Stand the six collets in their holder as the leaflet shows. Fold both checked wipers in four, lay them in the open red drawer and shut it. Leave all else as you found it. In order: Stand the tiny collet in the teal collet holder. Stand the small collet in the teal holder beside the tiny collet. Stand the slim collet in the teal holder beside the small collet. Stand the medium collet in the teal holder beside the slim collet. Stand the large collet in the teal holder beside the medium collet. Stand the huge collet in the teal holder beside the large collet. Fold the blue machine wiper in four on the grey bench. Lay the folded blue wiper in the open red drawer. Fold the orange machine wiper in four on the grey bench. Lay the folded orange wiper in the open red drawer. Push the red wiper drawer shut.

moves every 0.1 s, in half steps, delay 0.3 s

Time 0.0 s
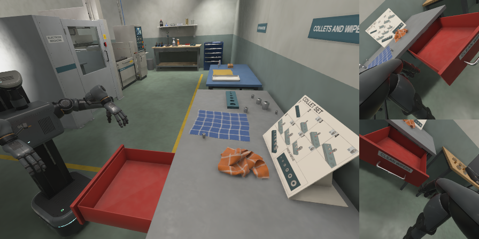C529 R322638395501600500589499455096t517487622i529606624m506607625r482607621e231616356 L393632479500600500411500545096t517513622i529394623m506393625r482393621e346630566

hold
R500496500 L500496500
R500488500e500488500 L500488500e500488500
R500476500e500474500 L500476500e500474500
R500464500e500464500 L500464500e500464500
R498454500e502460500 L498454500e502458500
R500454500e502462500 L498454500e501460498
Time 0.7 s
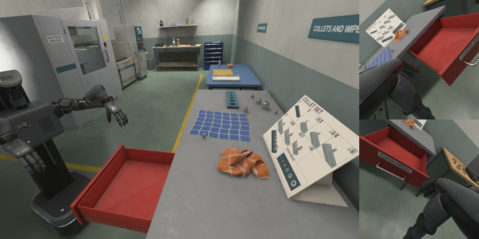C529 R322636395501600500589499455096t517487622i529606624m506607625r482607621e231615356 L393630479500600500411500545096t517513622i529394623m506393625r482393621e346629566

R500454500e502458500 L500454500e501458498
R500456500e500456500 L500456500e500456500
R500458500e500458500 L500458500e500458500
R500458500e500458500 L500458500e500460500
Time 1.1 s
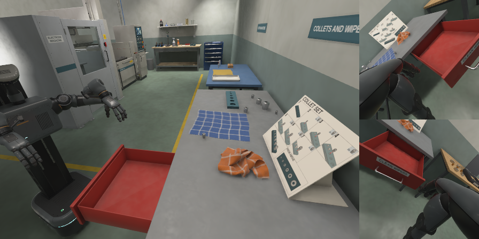C529 R322625395501600500589499455096t517487622i529606624m506607625r482607621e231604356 L393619479500600500411500545096t517513622i529394623m506393625r482393621e347618565

R500460500e500458500 L500460500e500460500
R500460500e500460500 L500460500e500460500
R498462500e500462500 L500460500e500460500
R500460500e500460500 L500460500e500460500
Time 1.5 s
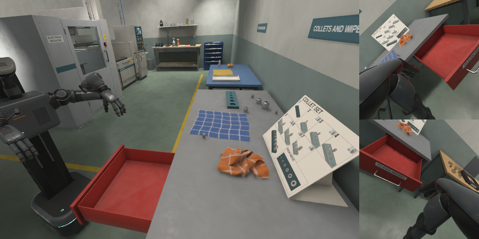C529 R322617395501600500589499455096t517487622i529606624m506607625r482607621e231597356 L393611479500600500411500545096t517513622i529394623m506393625r482393621e347611565

R500460500e500460500 L500460500e500460500
R500460500e500460500 L500460500e500460500
R500460500e500460500 L500460500e500460500
R500460500e500458500 L498460500e498460500
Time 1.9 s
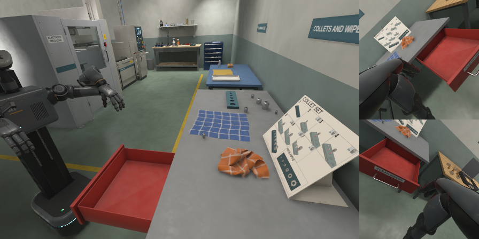C529 R322608395501600500589499455096t517487622i529606624m506607625r482607621e231589356 L393603479500600500411500545096t517513622i529394623m506393625r482393621e347603565

R500456500e500456500 L498456500e500456500
R498458500e500458500 L500460500e500458500
R500466500e496460501 L500468500e497462503
R500480500e496470501 L500480500e497472503
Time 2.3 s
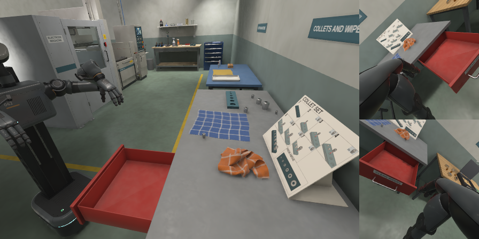C529 R322598395501600500589499455096t517487622i529606624m506607625r482607621e231578356 L393593479500600500411500545096t517513622i529394623m506393625r482393621e347592565

L500490500
hold
hold
hold
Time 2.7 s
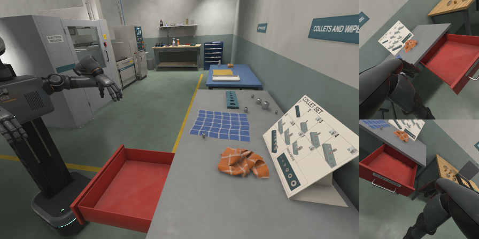C529 R322594395501600500589499455096t517487622i529606623m506607625r482607621e231572356 L393588479500600500411500545096t517513622i529394623m506393625r482393621e346586566

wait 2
Lr500502500
Lr502520501
Lr504551488
Lr505561459
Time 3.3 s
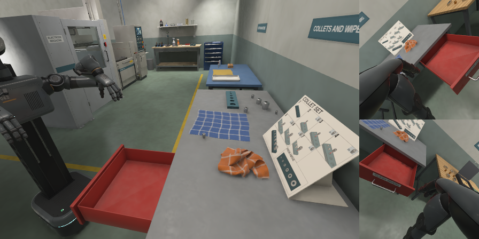C529 R322594395501600500589499455096t517487622i529606623m506607625r482607621e231572356 L393588479500600500411500545096t517513622i529394623m506393625r482393621e346586566

Lr503541450
hold
hold
Lr500500494
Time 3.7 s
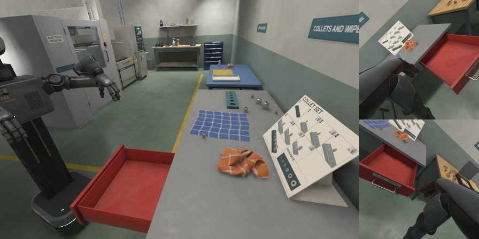C529 R322594395501600500589499455096t517487622i529606623m506607625r482607621e231572356 L393588479500600500411500545096t517513622i529394623m506393625r487455594e346586566

Lr500499496
Rr500499500
Rr502480501
Rr504449488
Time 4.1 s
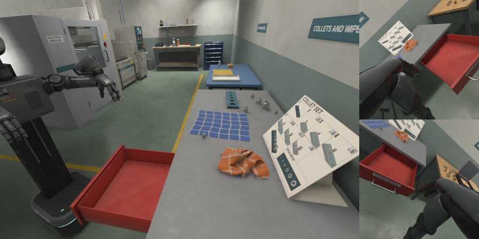C529 R322594395501600500589499455096t517487622i529606623m506607625r482607621e231572356 L393588479500600500411500545096t517513622i529394623m506393625r487460569e346586566

Rr505439458
Rr503460449
Rr500487462
hold
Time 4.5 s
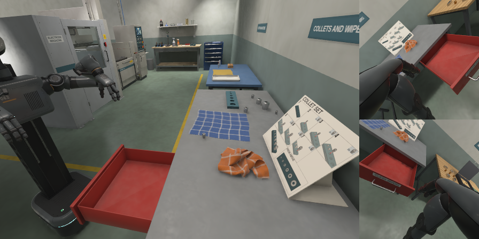C529 R322594395501600500589499455096t517487622i529606623m506607625r484580621e231572356 L393588479500600500411500545096t517513622i529394623m506393625r487459567e346586566

Rr500500495
hold
B502500504
B505500511
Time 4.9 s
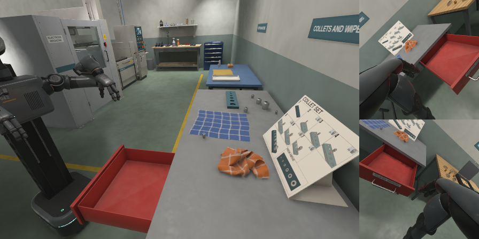C529 R322594395501600500589499455096t517487622i529606623m506607625r487541569e231572356 L393588479500600500411500545096t517513622i529394623m506393625r487459567e346586566

B508500519
B511500527
R503500503 L503502503 B514500535
B517501542
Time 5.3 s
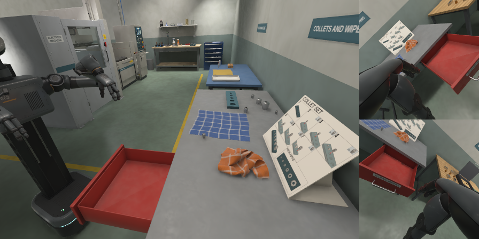C529 R325594396501600500590499456096t517487622i529606623m506607625r487540567e236572355 L394587481500600500410500544096t517513622i529394623m506393625r487459567e346586567

R502500501 B521501549
B523501554
L502502501 B526501559
B528502565
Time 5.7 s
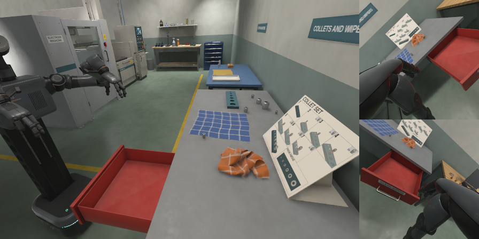C529 R340594403501600500594499466096t517487622i529606623m506607625r487540567e259572352 L399588496500600500406500534096t517513622i529394623m506393625r487459567e342586577

B530502570
L501500504 B532502573
B534502577
R500500502 B534503580
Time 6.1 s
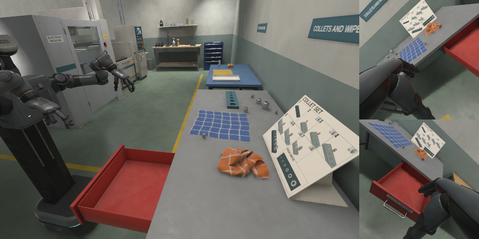C529 R361594415501600500598499481096t517487622i529606623m506607625r487540567e285572352 L405588516500600500402500519096t517513622i529394623m506393625r487459567e337586586

B535503584
R499498504 B536503584
B537503584
B537503584
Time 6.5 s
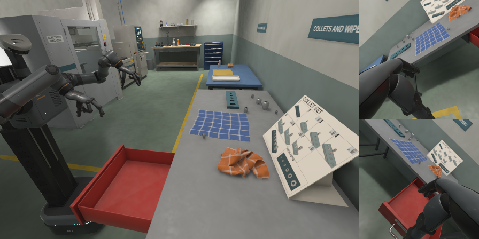C529 R388594439501600500600499504096t517487622i529606623m506607625r487540567e328572361 L408588548500600500400500496096t517513622i529394623m506393625r487459567e325586600

R500500500 B536503583
B536503583
B535503580
B534503577
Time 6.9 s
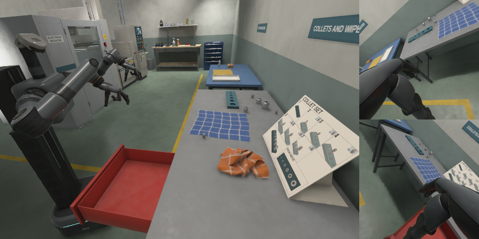C529 R412594477501600500595499532096t517487622i529606623m506607625r487540567e382572388 L401588587500600500405500468096t517513622i529394623m506393625r487459567e304586614

B532503574
B531503570
B529503565
B526502558
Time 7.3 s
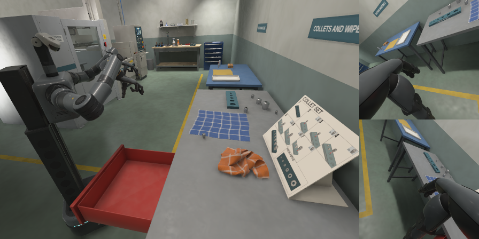C529 R424594513501600501584499554096t517487622i529606623m506607625r487540567e415572418 L386588616500600500416500446096t517513622i529394623m506393625r487459567e286586620

B523502552
R499498496 L499498496 B521502547
B518502543
R500500498 B515501534
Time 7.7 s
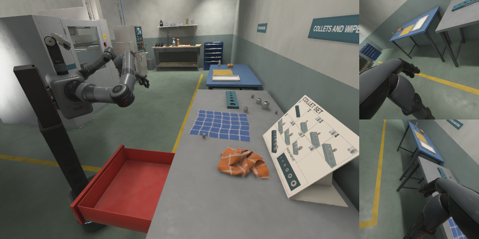C529 R427594543500600500572499569096t517487622i529606623m506607625r487540567e435572447 L370588638500600500427500431096t517513622i529394623m506393625r487459567e272586622

B512501527
L501498498 B509501520
B505501514
R501498496 L501498498
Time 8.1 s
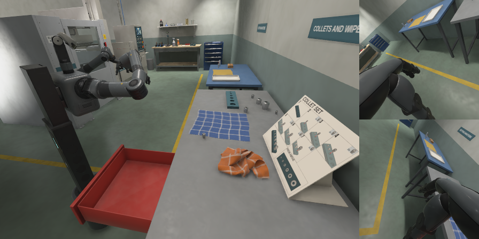C529 R426594560500600501565499576096t517487622i529606623m506607625r487540567e443572462 L359588648500600500435500424096t517513622i529394623m506393625r487459567e265586622

B503501499
B507501492
B513501483
B518501472
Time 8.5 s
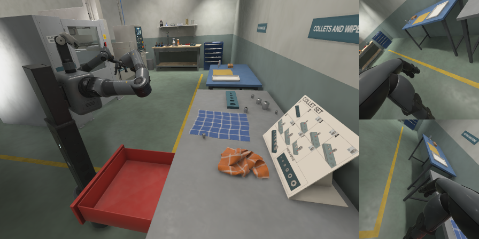C529 R425594566500600501562499579096t517487622i529606623m506607625r487540567e446572468 L356588651500600500438500421096t517513622i529394623m506393625r487459567e262586622

R505504503 L507502502 B524500462
B529500452
B533499444
R501500498 B538498437
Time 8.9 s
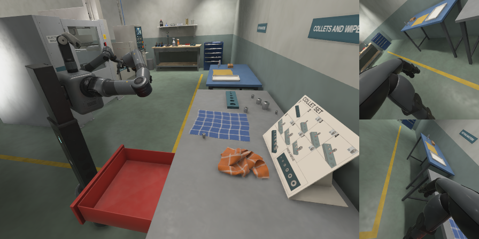C529 R431593566501600501565499576096t517487622i529606623m506607625r487540567e449572467 L365588654500600500435500424096t517513622i529394623m506393625r487459567e274586631

L502502500 B543497430
L504502499 B547496426
B550496423
R504502499 B553495420
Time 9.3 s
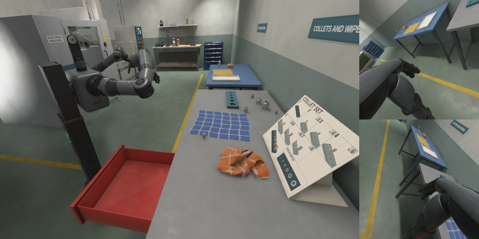C529 R446593561501600501573499568096t517487622i529606623m506607625r487540567e451572462 L391588657500600500427500432096t517513622i529394623m506393625r487459567e295586643

L501498498 B555495418
R501500498 B558494415
B560494415
B561493413
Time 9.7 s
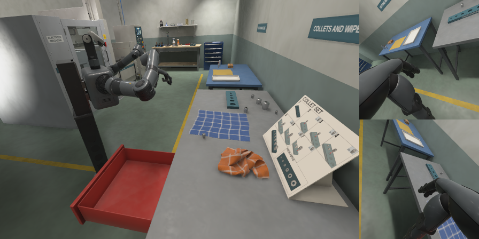C529 R469594549501600500586499551096t517487622i529606623m506607625r487540567e453572451 L436588654500600500414500449096t517513622i529394623m506393625r487459567e339586661

L501500498 B562493413
B563493414
B563493418
B562494419
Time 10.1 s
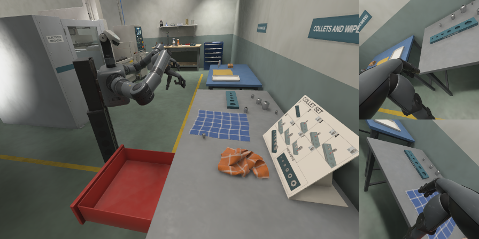C529 R493594529501600500596499528096t517487622i529606623m506607625r487540567e453572437 L487588639500600500404500472096t517513622i529394623m506393625r487459567e395586670

B560494422
B558494424
B556494426
B553495431
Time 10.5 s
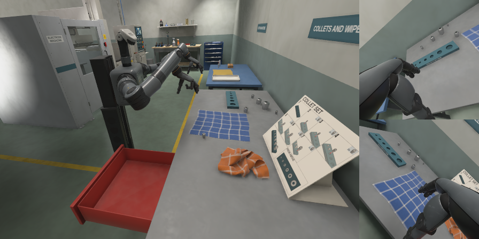C529 R513594502501600500600499502096t517487622i529606623m506607625r487540567e450572424 L535588610500600500400500498096t517513622i529394623m506393625r487459567e454586663

B550495435
B546496440
L497498503 B543496446
R496498501 B539497452
